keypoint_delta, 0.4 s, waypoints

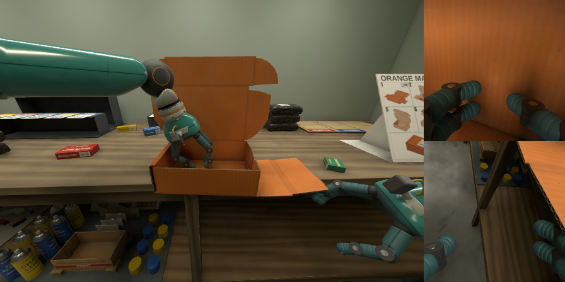R 251 265 209, -65 70 30, 9 -33 94, 77, tips 0 -47 146, 12 47 147, -12 47 147. L -38 212 349, 34 94 11, -94 34 -1, 24, tips 0 21 144, 12 -21 147, -12 -21 147. Base. Head -2 23. Camera 1057, 0 38 92, 100 0 0

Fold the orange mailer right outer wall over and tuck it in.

R462429503505505492523520504t500500500i500500500 L500516501486505499516493499t500516504i500500500m500500500 B500500500
